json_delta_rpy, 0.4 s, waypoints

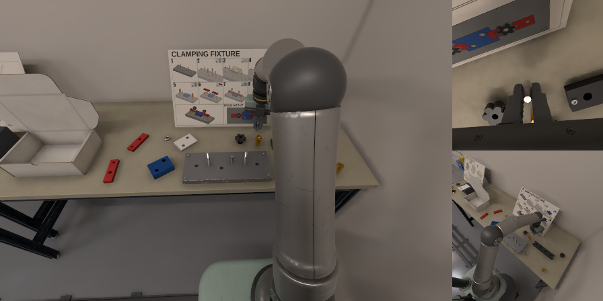R 575 2 57, 0 0 -100, -26 -97 0, 11. Camera 12 147 547, 66 -2 -75, -4 -100 0

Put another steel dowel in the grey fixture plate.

{"arm": {"position": {"x": -118.1, "y": 96.3, "z": 48.4}, "rotation": {"roll": -0.1, "pitch": 0.1, "yaw": 0.0}, "grip": 0.00}}
